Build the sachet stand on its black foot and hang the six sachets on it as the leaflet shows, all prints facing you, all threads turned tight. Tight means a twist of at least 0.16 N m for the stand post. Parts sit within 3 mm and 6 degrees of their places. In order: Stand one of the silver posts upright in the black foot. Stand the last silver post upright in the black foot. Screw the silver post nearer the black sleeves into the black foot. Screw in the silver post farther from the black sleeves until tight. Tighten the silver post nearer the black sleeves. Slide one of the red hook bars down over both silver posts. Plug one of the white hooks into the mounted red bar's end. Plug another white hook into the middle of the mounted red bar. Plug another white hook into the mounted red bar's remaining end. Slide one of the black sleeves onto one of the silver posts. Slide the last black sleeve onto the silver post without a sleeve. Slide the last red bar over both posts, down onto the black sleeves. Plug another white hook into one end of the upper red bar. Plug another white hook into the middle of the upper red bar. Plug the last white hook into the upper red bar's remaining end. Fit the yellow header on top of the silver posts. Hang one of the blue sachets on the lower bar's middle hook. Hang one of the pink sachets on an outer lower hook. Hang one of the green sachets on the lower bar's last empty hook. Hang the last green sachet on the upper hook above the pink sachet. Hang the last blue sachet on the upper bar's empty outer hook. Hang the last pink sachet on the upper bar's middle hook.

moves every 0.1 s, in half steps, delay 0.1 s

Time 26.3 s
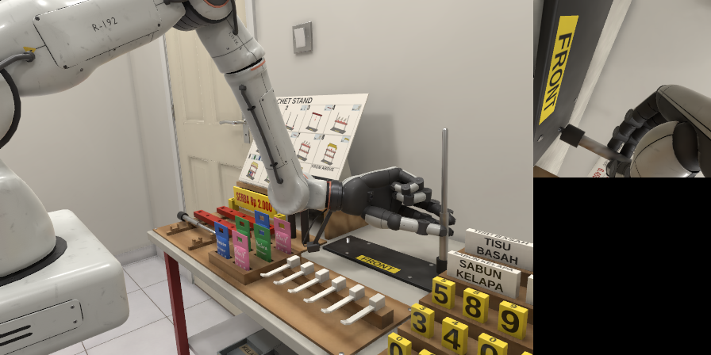C513 R579569419569517429572497569009t522550676i534580678m510580678r486561579l469560572e475464405

R500500498
R500502500500502500500t504531488
R502504500500508500500
R504502502500514498500
R504500502500522498500
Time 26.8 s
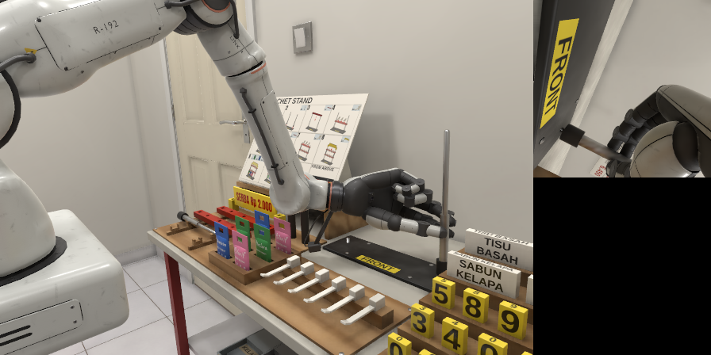C513 R579570419566517427575498566009t522550676i534580678m510580678r486561579l469560572e475466406

R504498504500528500500
R504498504502524500500
R502500502502518500500
hold
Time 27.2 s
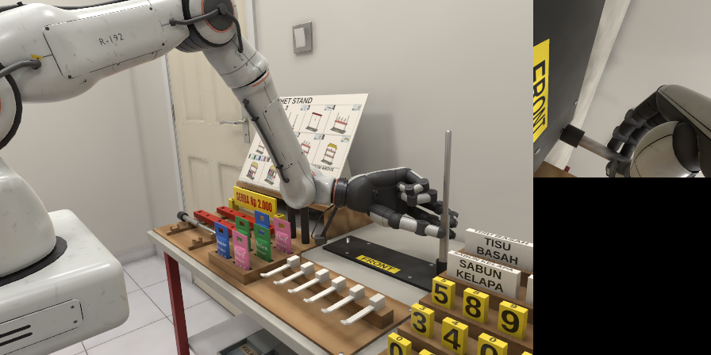C513 R580570419552517416585497552009t522549676i534580678m510580678r486561579l469560572e475472410

R498500500
R498500500500500498500
hold
R498500500500500500500
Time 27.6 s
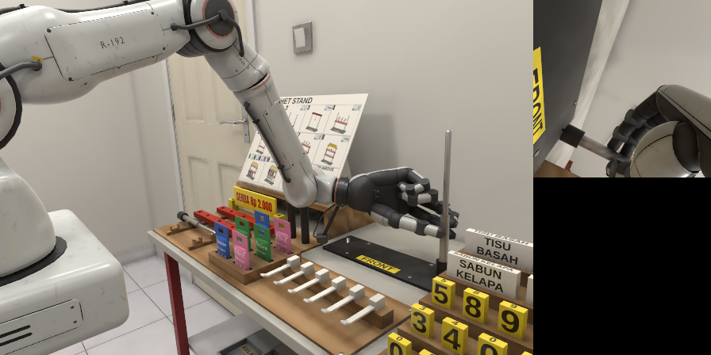C513 R580570419550517415587497550009t522549676i534580678m510580678r486561579l469560572e475474410

hold
Rt503524492i498492497m498486493
Rt501508498i499497499m499495498
Rt500499500i500501500m500501500
Rt500499500i500501500m501501500
Rt500499500i500502500m501502500
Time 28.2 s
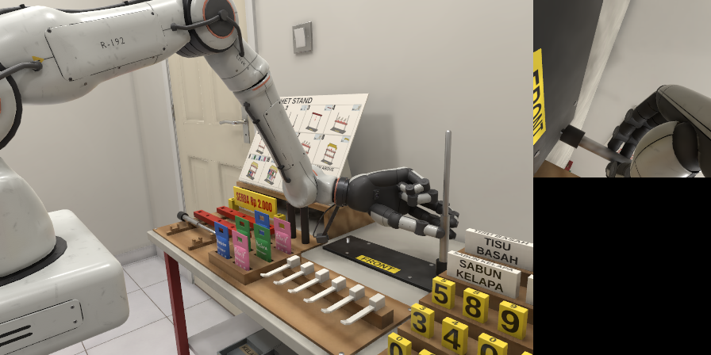C513 R580571419550517415587497550013t521547677i534581678m509582678r486561579l469560572e475474410

R498498498t501499500i500502500m500502500
Rt501495499i500507499m500507499r500499502l500499502
Rt500494500i500507500r500500505l500500504
Rt499497500m500505500r500497508l500499505
Rt499501500r500498505l501497508
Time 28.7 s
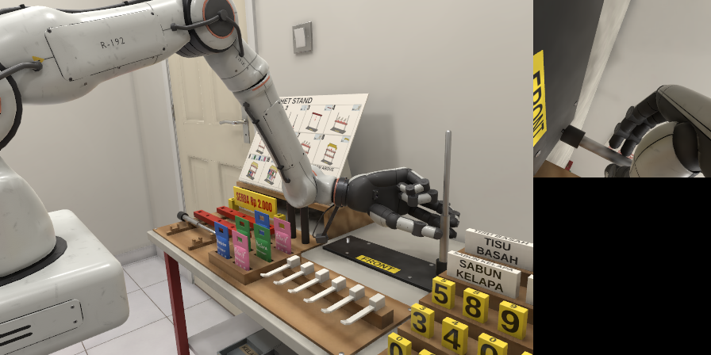C513 R580571419550517415587497550024t522543676i534588678m510588678r486561582l468559574e475474411

R498496500t500502500m499500500r500496506
R494486506r500498505l501499503
R489470514i499500500l501500502
R481444527r500500503l501500502
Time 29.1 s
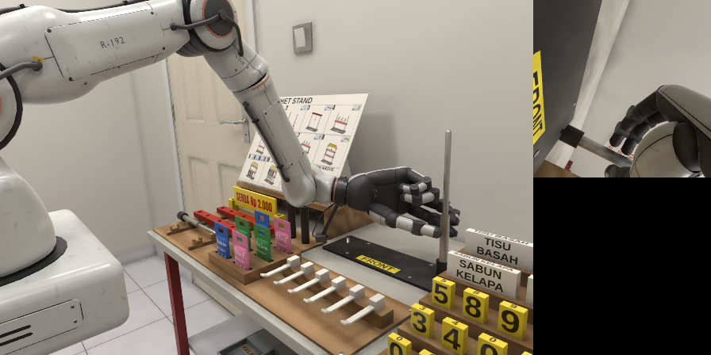C513 R579570420550517415587497550025t521543676i534590678m509590678r486556590l469556582e475473411

R475424533r500501502
R465420539506500500500l500499501
R453432540510498504500
R436454546518496505500
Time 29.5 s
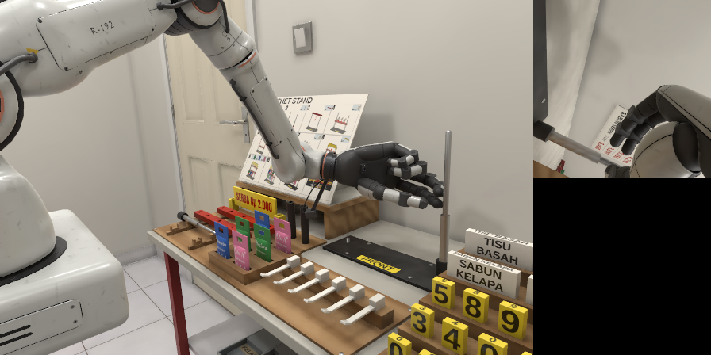C513 R574556427550518416586496551025t521544676i533590678m509590678r486557593l470556584e469463411

R418478549526494507500
R406494550528492509500
R404498548530492511500
R402502550533492513500
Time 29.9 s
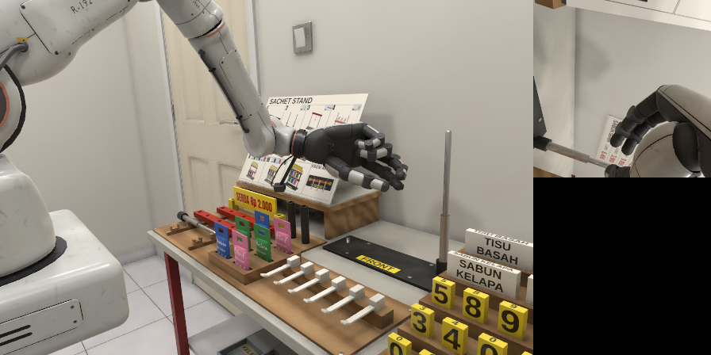C513 R558551438554535423583491555025t521544676i533590678m509590678r486557594l469555584e457450410

R402502550533492513500
R402502548533492513500
R402502548533492513500
R404502548533492513500
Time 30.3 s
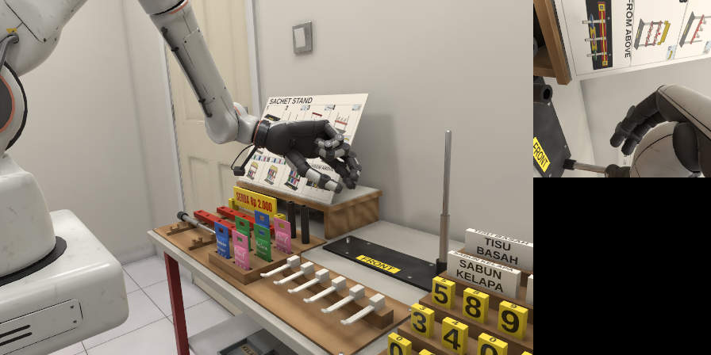C513 R537553450556556438580485558025t521544676i533590678m509590678r486557594l469555584e446439407

R404502548533492513500
R404504548533492515500
R404504548533492517500
R404504546533492517500
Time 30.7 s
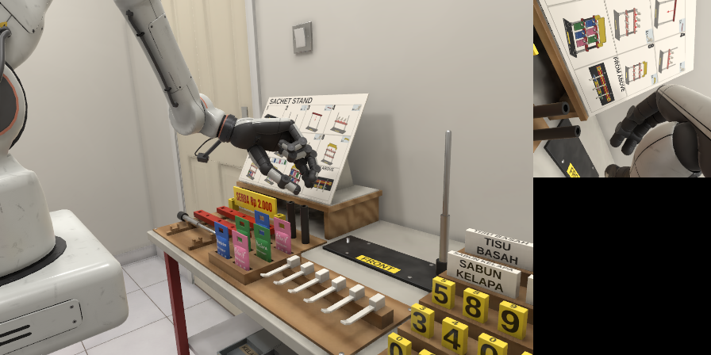C513 R516554462554573458577477559025t521544676i533590678m509590678r486557594l469555584e436432403

R406504546531492517500
R406504548531492517500
R406506548531492519500
R406506548531490519500
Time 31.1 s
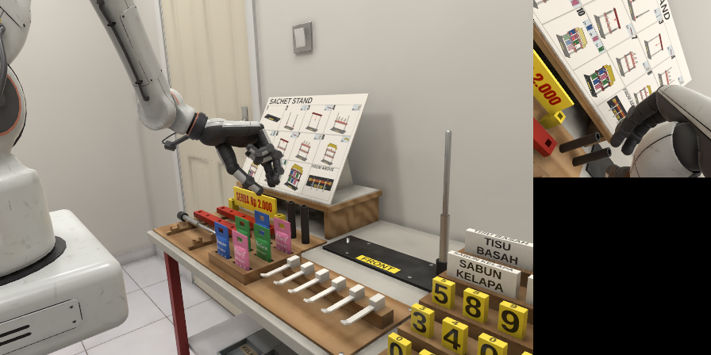C513 R495556474547586480576472559025t521544676i533590678m509590678r486557594l469555584e428428400

R406506548529490521500
R408506547527492521500
R408506547527492521500
R408506549527492521500
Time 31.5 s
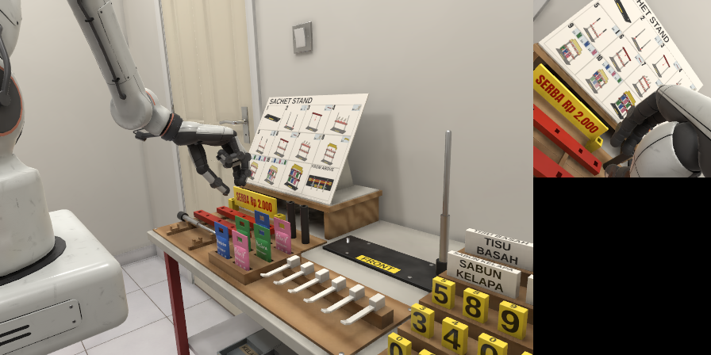C513 R474558486536593501576470558025t522544676i533590678m509590678r486557594l469555584e422426398

R410506549527492521500
R414512545525492521500
R425520541521492519500
R447538534513494514500
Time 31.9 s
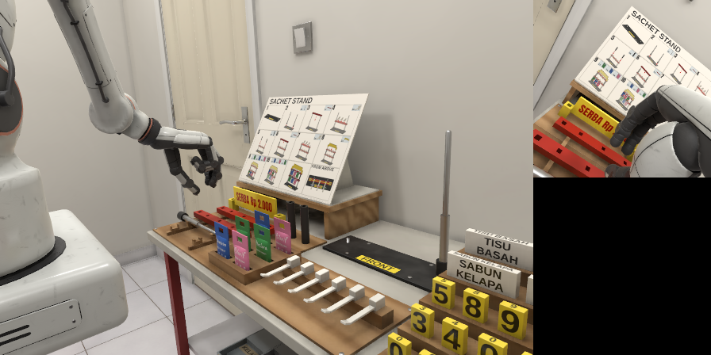C513 R454560498522595521577470556025t522544676i533590678m509590678r486557594l469555584e417427399

R471556527508496510500
R487566521
R497566516
R500552510
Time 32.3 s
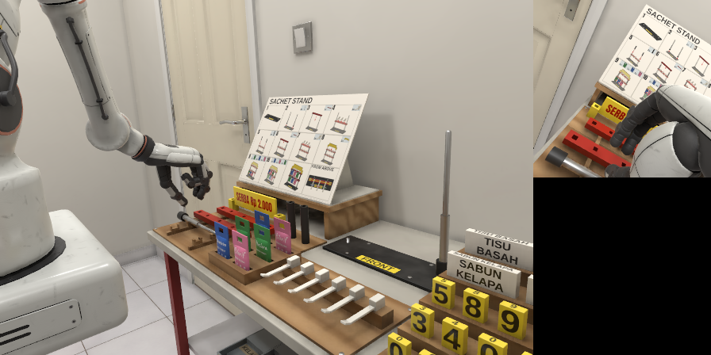C513 R445571504514595527578472557025t522544676i533590678m509590678r486557594l469555584e415433408

R502536506
R500516500
R500504498
R500498498
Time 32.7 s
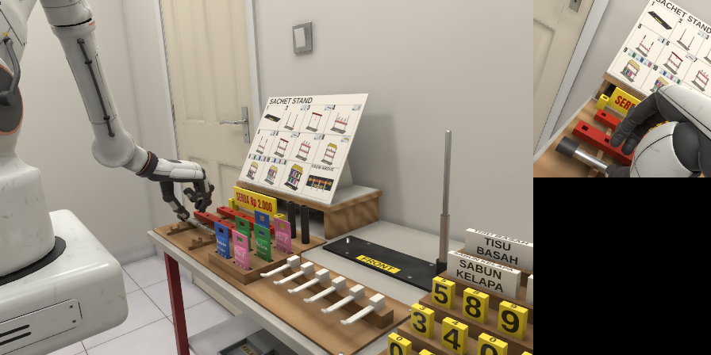C513 R445579506514595528578472557025t522544676i533590678m509590678r486557594l469555584e415439414

hold
R500500498
R500506498
R500514498
R500524498
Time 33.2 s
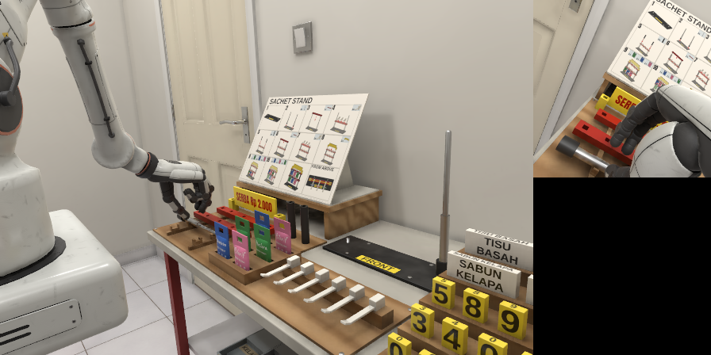C513 R445580506514595528577472557025t522544676i533590678m509590678r486557594l469555584e415440414

R502530498
R502528498
R500520498
hold
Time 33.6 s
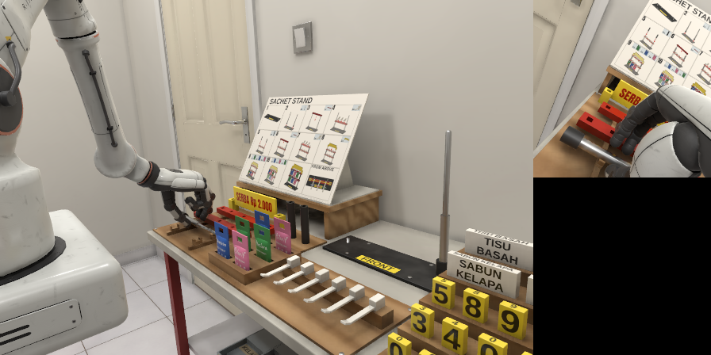C513 R445586506514595528577472557025t522544676i533590678m509590678r486557594l469555584e415444418

hold
hold
hold
Rt500502500i500497500m500498500
Rt500504500i500495500m500495500
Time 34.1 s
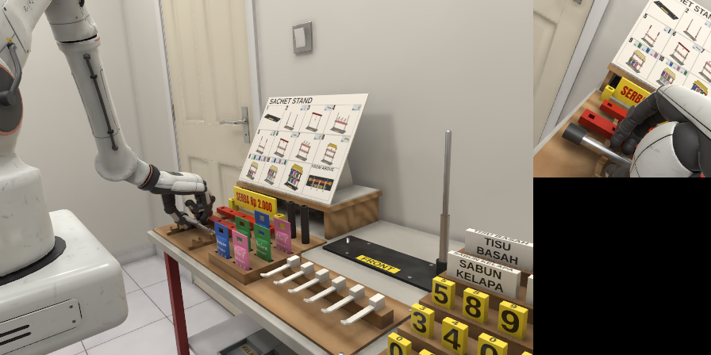C513 R445587506514595528577472557025t522544676i533590678m509589678r486557594l469555584e415445418

Ri500495500
Rt500504500i500495500m500495500
Rt500503500i500499500m500495500
Rt500499500m500495500
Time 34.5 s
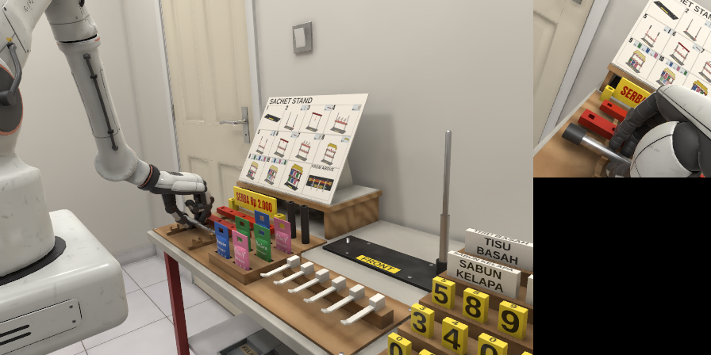C513 R445587506514595528577472557015t522548677i534585679m509583678r486557594l469555584e415445418

R500500498t499500500i500497499m500500499
Rt501512496i499492497m500495497r500500498l501501499
Rt502525492i498487496m499491495r500500496l501501496
Rt503532488i497483494m499486494r500500496
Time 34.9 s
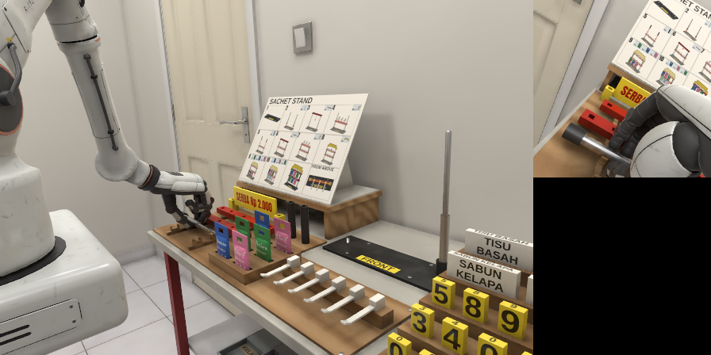C513 R445588506514595528578472557012t521549676i534584678m509582677r486557592l470556583e415445418

R500498498t503530489r500500496l501501496
Rr500500496l501501497
Rm499486493r499500496l501501497
R500492498r499501496l500501497
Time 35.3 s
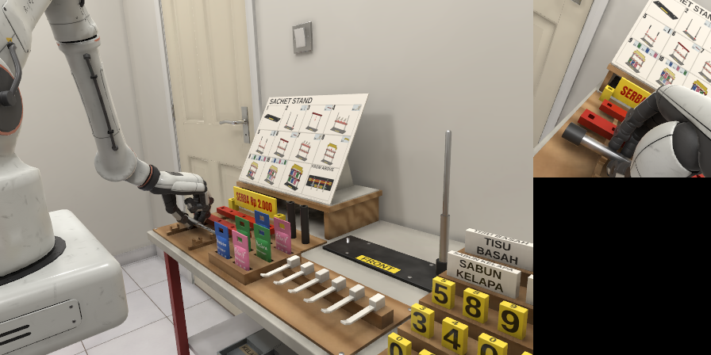C513 R445587506514595528578472557011t521550676i533583678m509581677r486557587l470557578e415445418

R500482498r500501496l500501497
R500466496
R502450494t504530488i498487495r500501497l500501497
R504428490
